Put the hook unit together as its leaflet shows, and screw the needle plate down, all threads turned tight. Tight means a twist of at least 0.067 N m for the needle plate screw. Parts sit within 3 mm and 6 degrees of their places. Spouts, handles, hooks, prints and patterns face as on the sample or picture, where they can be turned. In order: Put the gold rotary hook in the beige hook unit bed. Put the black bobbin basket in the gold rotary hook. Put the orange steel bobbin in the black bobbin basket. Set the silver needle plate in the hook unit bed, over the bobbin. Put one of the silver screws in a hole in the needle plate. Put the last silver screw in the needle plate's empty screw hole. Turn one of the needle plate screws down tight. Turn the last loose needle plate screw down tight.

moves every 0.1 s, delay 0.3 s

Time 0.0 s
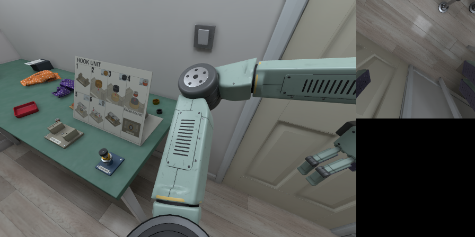C542 R593586288500600500401500483120e513547324 E490542

hold
R500497500
R500490500e500491500
R500482500e500482500
R500476500e500476500
R500475500e500477499
R500477500e500479499
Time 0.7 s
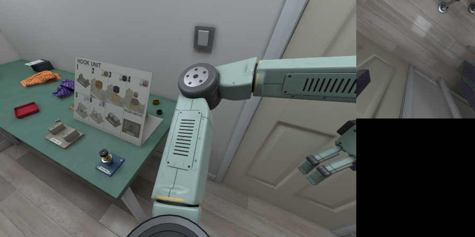C542 R593585288500600500401500484120e513548323 E490542

R500481500e500481500
R500489500e500484502
hold
hold
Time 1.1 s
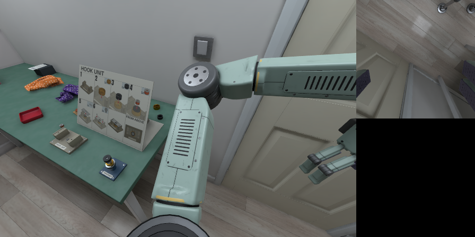C542 R593584288500600500401500484120e514547323 E490542

R500500500
hold
hold
R501495501495500497500
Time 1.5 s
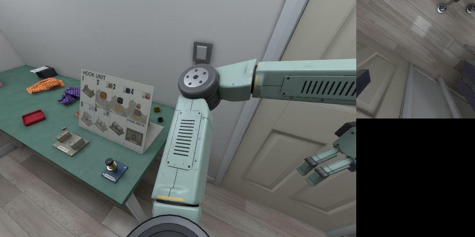C542 R593586288500600500401500483120e513547324 E490542

R502488503490500494500
R503479505483500489500
R505471504476501485500
R505461503470504480500
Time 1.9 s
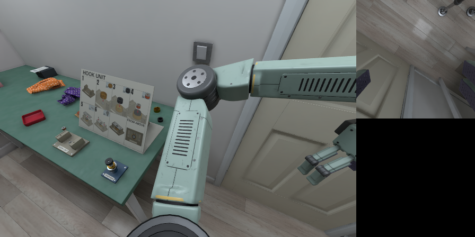C542 R594585288503600495401502483120e513548324 E490542

R504453502467506477500
R502448500466508475500
R500447499466510475500
R496445500466512474500
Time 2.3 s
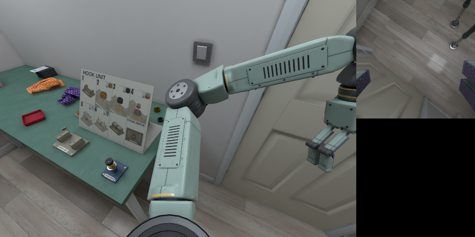C542 R596570289525588460403520483120e505560329 E490542

R493446501466513473500
R489447502466514473500
R486450505467515474500
R482453509467517475500
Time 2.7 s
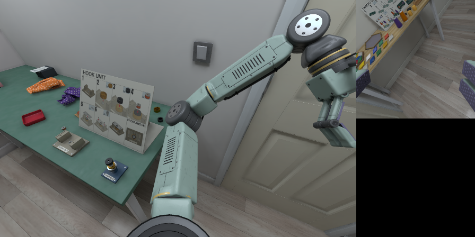C542 R595548290541545421413545481120e504580332 E490542

R480457513467518475500
R478461518466519475500
R476466521466520475500
R475472525467521475500
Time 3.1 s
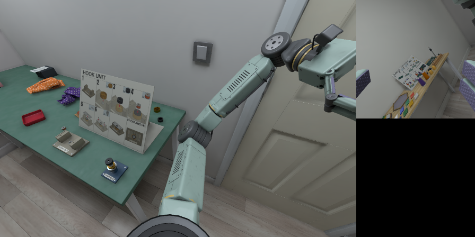C542 R588527293528489404429564472120e514599329 E490542

R474478526468522474500
R472484528469523473500
R471490528472524473500
R468495527474524471500
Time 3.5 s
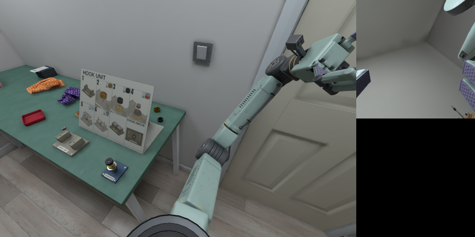C542 R577513303489442419444571457120e530614320 E490542

R466500526476523469500
R465506527476523466500e540488470
R465512526478522465500
R467519526478520464500
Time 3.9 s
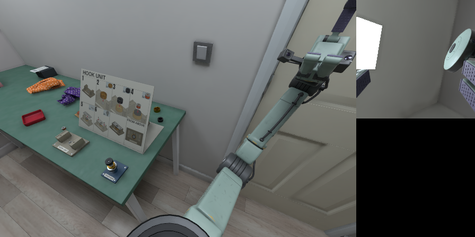C542 R564510315441432457457572445120e548618307 E490542

R469525525478519464500
R474531523478518464500
R479536520478518463500
R483540518477517463500
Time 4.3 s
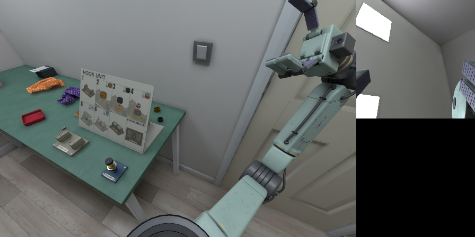C542 R549516327407464498475569432120e563612295 E490542

R487542515477516463500e527460463
R490546512476516463500e530449449
R495547508477515464500
R498548505477514464500e515431448
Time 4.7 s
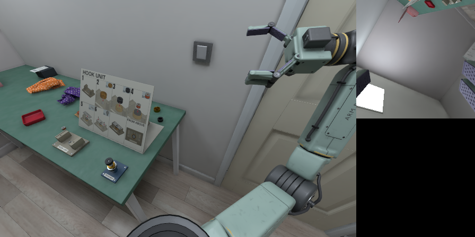C542 R540532336405518524489553416120e574601284 E490542

R498549503477514462500e507412444
R501549496478514463500e495419460
R499547494480512463500
R497542493483509466500
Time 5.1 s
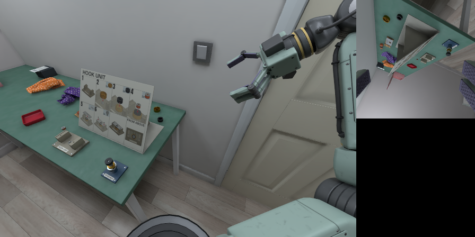C542 R538552339435572525491526404120e583578265 E490542

R495534492486506471500
R495524493490503479500e490482513
R495517495494502486500e494493513
R497509498497501493500e497497507
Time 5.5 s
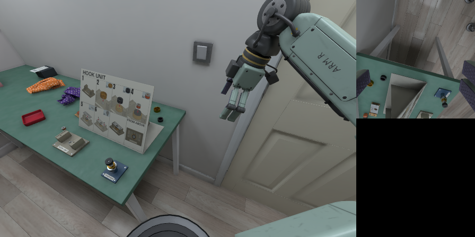C542 R537571337482598508483505402120e580551256 E490542

hold
hold
hold
hold
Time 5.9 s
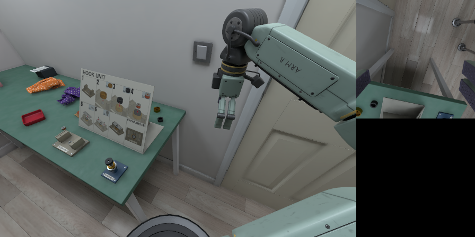C542 R535578335500600500481500402120e576545260 E490542

Re503509505
Re506520511
Re505522515
hold
hold
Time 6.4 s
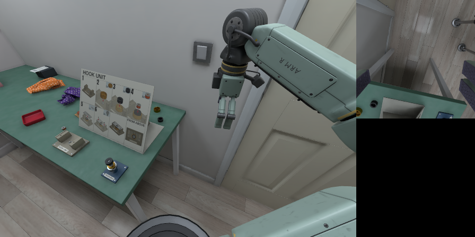C542 R535577335500600500481500402120e577547261 E490542

hold
B504498500
B515492500
B528484500
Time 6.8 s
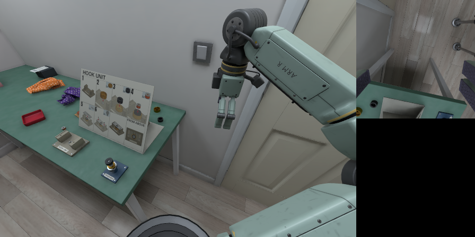C542 R535577335500600500481500402120e578552265 E490542

B538478500
B539477500
B532481500
B517489500
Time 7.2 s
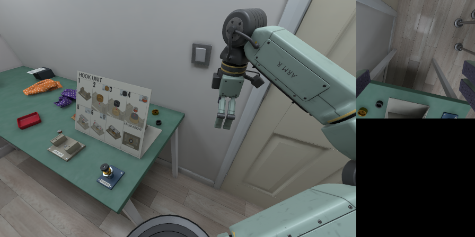C542 R535577335500600500481500402120e577552262 E490542

hold
hold
hold
hold
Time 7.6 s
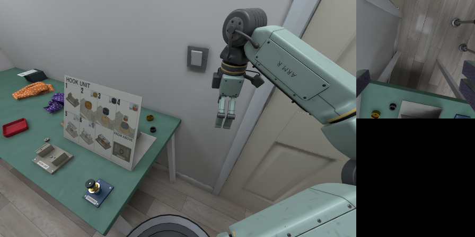C542 R535578335500600499481499402120e578552264 E490542

hold
hold
R494503505500500500460e497492501
R487506511500500501460e493485504
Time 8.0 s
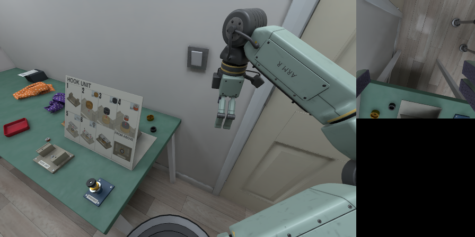C542 R535577335500600500481500402120e578552264 E490542

R478510518501500501460e491488514
R471513525501500501460
R464517531501499502460
R458519536501499502463
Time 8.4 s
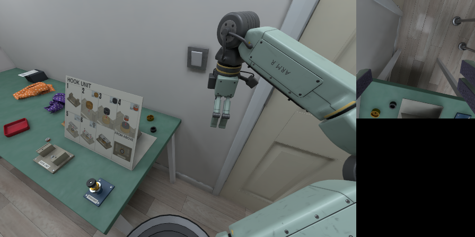C542 R532579338499600500481500402113e577549265 E490542

R455520538502500502500
R454521538502500502500
R454521539502500502500
R455520538502500502500e472511542
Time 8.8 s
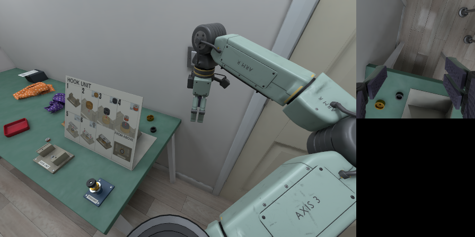C542 R516587352497600500482500402078e571548279 E490542

R454521539502500502500
R455522539502499502500
R454521539502499503500
R455520538
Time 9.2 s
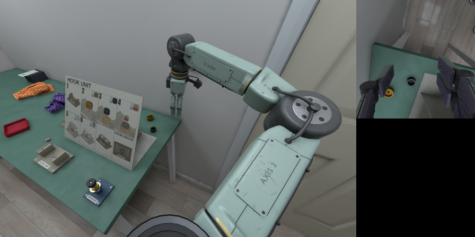C542 R497595368495600502482501402064e560551298 E490542

R455520538502500502500
R457520536502500502500
R462518532502500502500
R469515526502500502500
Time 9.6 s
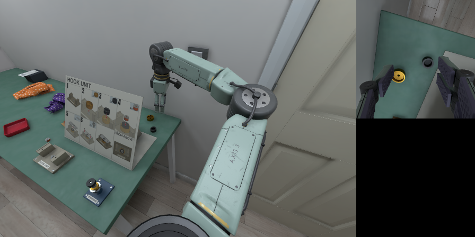C542 R477604385492600503483501402064e543556314 E490542

R479510519
R486506513
R494503506
R498501502
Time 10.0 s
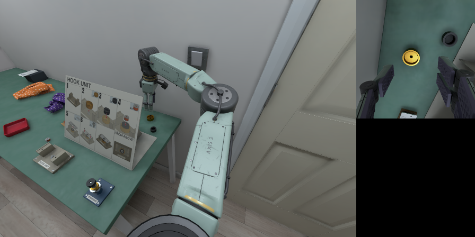C542 R462611397490599504483502402064e527561324 E490542

hold
hold
R499506500500497499500
R499513501499495497500
R497522502498492495500
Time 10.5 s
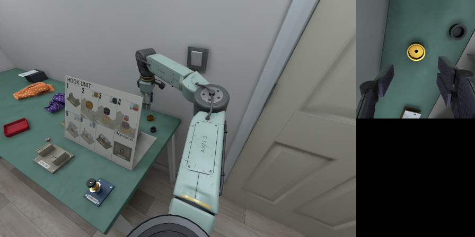C542 R460612400489599505483503402064e522562326 E490542

R497528502497490493500
R497532501498491494500
R498532501499493495500
R499527501
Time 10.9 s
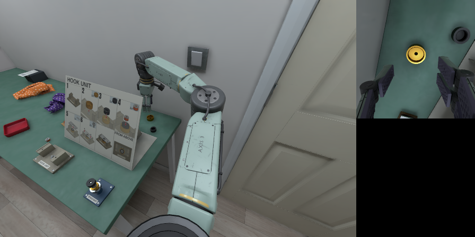C542 R459617400493600503489502401064e519564328 E490542

R500520500
R500514500500500500500
R500509500
R500505500
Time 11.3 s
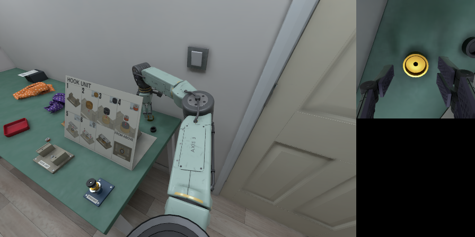C542 R458630401500600500500500400064e515570330 E490542

hold
hold
hold
R499500500500500500472
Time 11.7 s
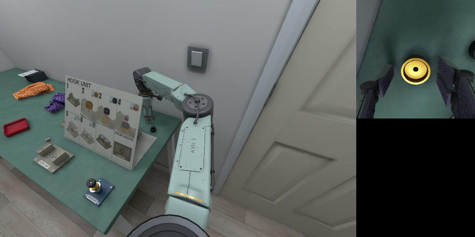C542 R458635401500600500500500400064e515572330 E490542

hold
R500500500
hold
hold
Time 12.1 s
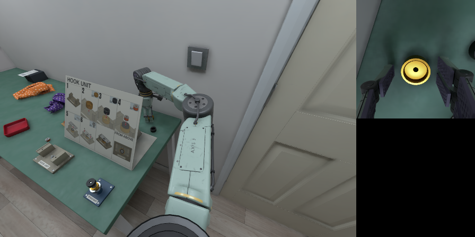C542 R458635401500600500500500400060e515572330 E490542

hold
hold
hold
hold
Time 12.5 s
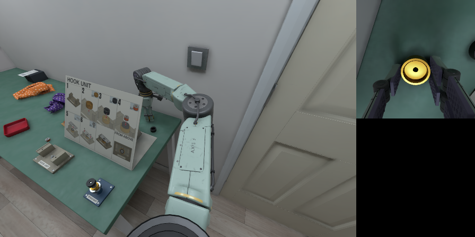C542 R458635401500600500500500400041e515572330 E490542

hold
R500491500
R499481500500499500500
R498468499500497500500
R496459498500493500500
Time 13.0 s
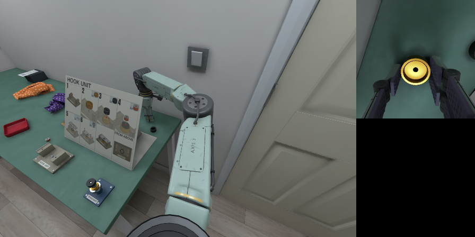C542 R458635401500600500500500400041e515572330 E490542

R491450497500487500500
R487445495500482500500
R483441493500478500500
R480441491500475499500
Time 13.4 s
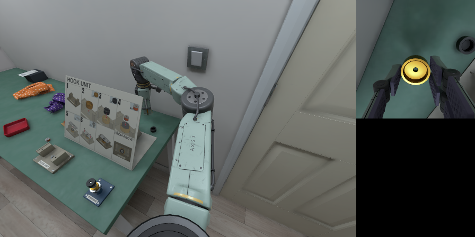C542 R457620400500600500507500400041e514566329 E490542

R478443489500473499500
R476445487500472500500
R475445485500473500500
R474448483500474500500
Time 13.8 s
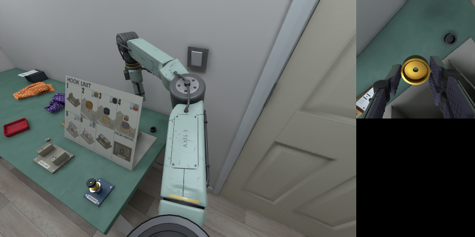C542 R449595397500600500540500408041e506555328 E490542

R471450479500473500500
R468455476500473500500
R462462472500471500500
R458473468500470499500
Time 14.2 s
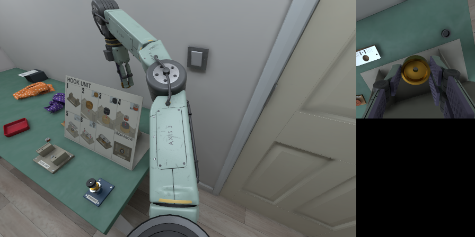C542 R438572390500600500573500431041e492545325 E490542

R455489465500471499500
R453503463500471500500
R455516465500474501500e496503500
R456525466500475501500
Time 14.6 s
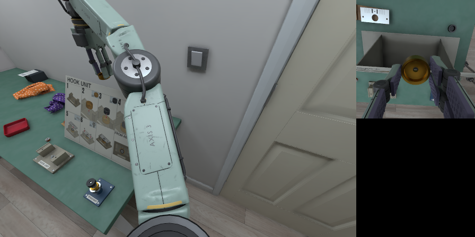C542 R422558377500600500595500469041e478538319 E490542

R458532468499477500500
R458536470499477500500
R461538473500478501500
R462541473500478501500
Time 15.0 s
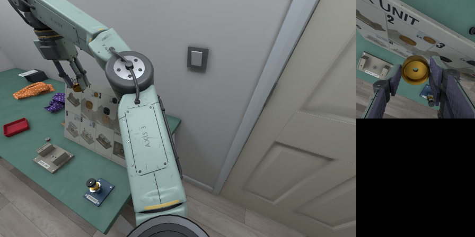C542 R403565363500600501600500507041e474539318 E490542

R464543474499478501500
R465543477500479500500
R465544478500478500500
R466545478500478500500
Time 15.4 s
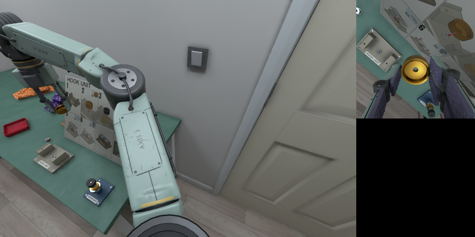C542 R386582351500600500592500539041e468546320 E490542

R467545480500479501500
R468543480500480501500
R472538483500483501500
R478529486500486501500
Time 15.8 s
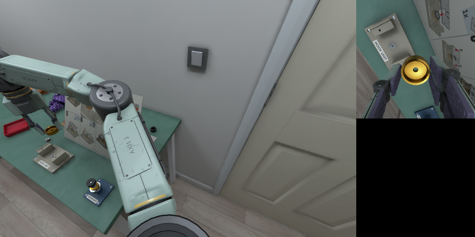C542 R371602341501600500575499567041e458556320 E490542

R485521490500490500500
R490513493500493500500
R495506497
R499502499
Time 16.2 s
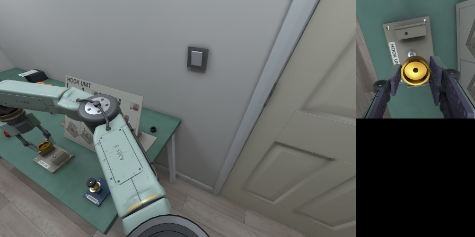C542 R360617334500600500556500583040e449564317 E490542

R500500500
hold
R500500500
R501506501
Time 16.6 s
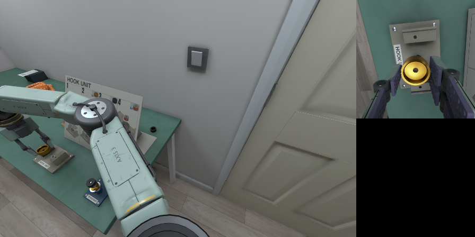C542 R358619333500600500553500585040e446567316 E490542

R502512502
R501517502
R501518502
R501516501
R500511500
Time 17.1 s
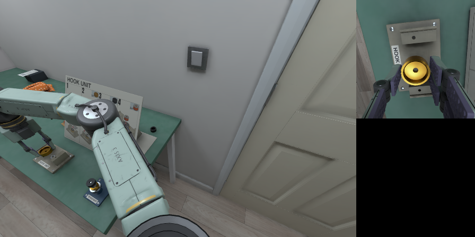C542 R358623333500600500553500585040e447568317 E490542

R500508500
R500507500
R500504500
hold
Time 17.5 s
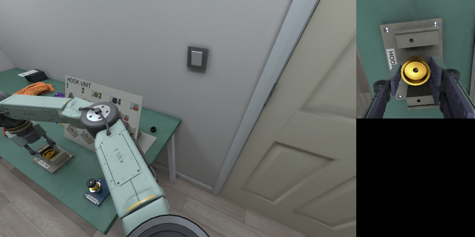C542 R358629334500600500553500585040e447571318 E490542

hold
R499500500500500500515
hold
hold
hold
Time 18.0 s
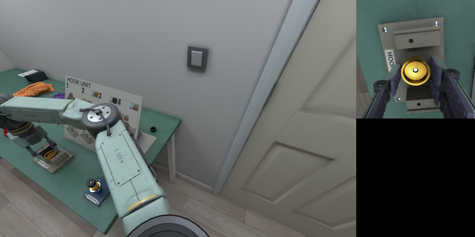C542 R359630334500600500553500585040e447572318 E490542

hold
hold
hold
hold
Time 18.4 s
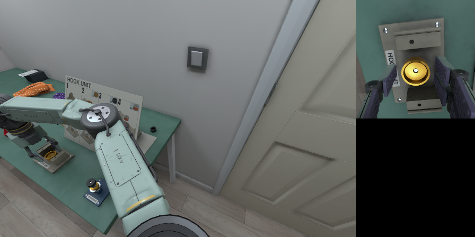C542 R358630334500600500553500585055e447572318 E490542

R500491500
R501481500
R504468502
R509459505500499500497
R518452511
R526450516500499500500
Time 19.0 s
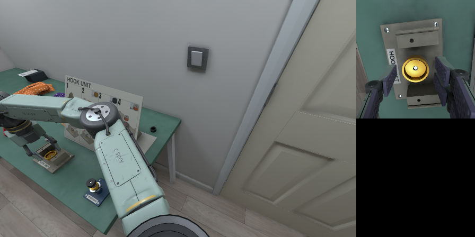C542 R359627334500600500553500585055e447570317 E490542

R532451520500499500500
R535454521500498500500
R537455523
R538456523500498500500
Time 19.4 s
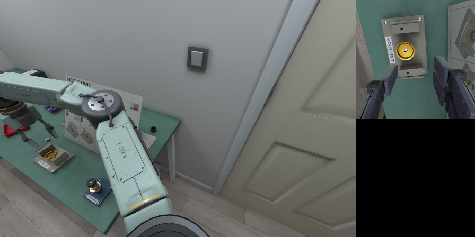C542 R366607338500600500552500586053e453560319 E490542

R538457523
R538458524500498499500
R539458526
R539460527500499499500
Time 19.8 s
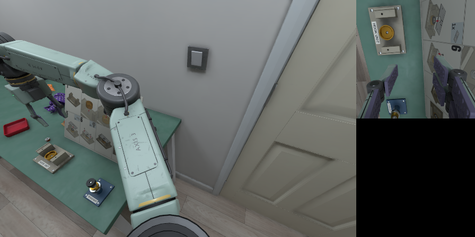C542 R381588347499600500550500587052e465551321 E490542

R540464528500499500500
R542467529500498500500
R545474532
R548481534500499499500e513489497
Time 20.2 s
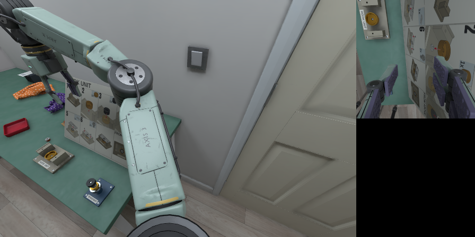C542 R398570358500600500548500588053e473543320 E490542

R550491535500499499500e517493500
R551501534e522499504
R550515531501499499500
R549526527501498500500
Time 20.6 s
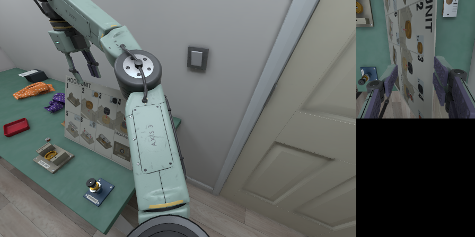C542 R417558372499600500546500589053e478538319 E490542

R543537518500498500500
R538545510500498500500
R532552501
R527555494500498500500
